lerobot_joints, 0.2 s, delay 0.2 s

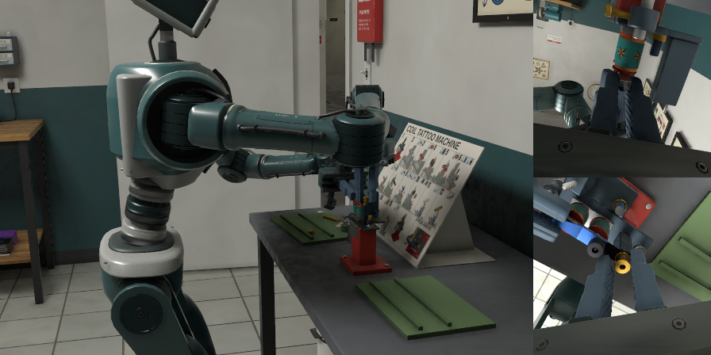R joints 84 31 -81 104 -93 97 -156, 434 -94 1020, 0 0 -100, 75 -66 0, 18. L joints 35 34 -49 100 -65 47 -68, 433 -23 1006, 1 -99 -17, 100 1 0, 9. Torso joints 443. Base. Camera -25 -1442 1379, 17 96 -22, 98 -18 -3
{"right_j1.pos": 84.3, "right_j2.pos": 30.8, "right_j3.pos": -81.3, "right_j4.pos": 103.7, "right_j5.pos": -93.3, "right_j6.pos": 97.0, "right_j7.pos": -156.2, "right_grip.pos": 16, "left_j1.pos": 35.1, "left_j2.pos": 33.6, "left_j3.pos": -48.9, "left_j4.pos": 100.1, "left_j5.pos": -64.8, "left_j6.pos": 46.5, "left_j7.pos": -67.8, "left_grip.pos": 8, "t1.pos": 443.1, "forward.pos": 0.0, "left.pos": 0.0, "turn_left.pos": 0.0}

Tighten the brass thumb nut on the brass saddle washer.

{"right_j1.pos": 83.8, "right_j2.pos": 30.8, "right_j3.pos": -80.7, "right_j4.pos": 103.6, "right_j5.pos": -93.6, "right_j6.pos": 97.4, "right_j7.pos": -133.2, "right_grip.pos": 0, "left_j1.pos": 35.1, "left_j2.pos": 33.6, "left_j3.pos": -48.9, "left_j4.pos": 100.1, "left_j5.pos": -64.8, "left_j6.pos": 46.5, "left_j7.pos": -67.8, "left_grip.pos": 6, "t1.pos": 443.1, "forward.pos": 0.0, "left.pos": 0.0, "turn_left.pos": 0.0}
